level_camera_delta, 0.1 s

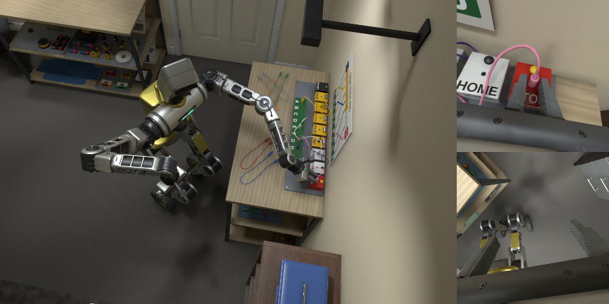R -184 1299 555, 0 100 0, -64 0 -77, 110. L 472 1561 742, 77 62 -14, -18 0 -98, 20. Base. Camera 1634, 2 87 49, 100 -3 0

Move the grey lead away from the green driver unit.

R500500500 L470472506500500500500 B500500500
